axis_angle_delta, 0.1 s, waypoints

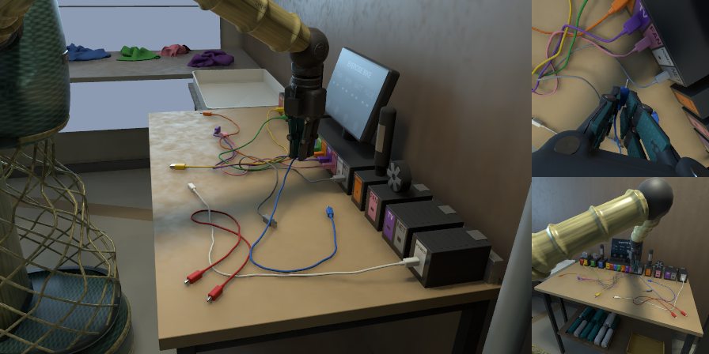R 794 -397 107, -1 -1 -100, 69 -72 0, 12. Base. Camera 564 -1401 523, 13 89 -43, 99 -13 2

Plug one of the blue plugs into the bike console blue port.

position: 1.0 8.6 -0.9; rotation: 0.02 -0.03 -1.00 15.9; gripper: 0.0
base: 0.0 0.0 0.0
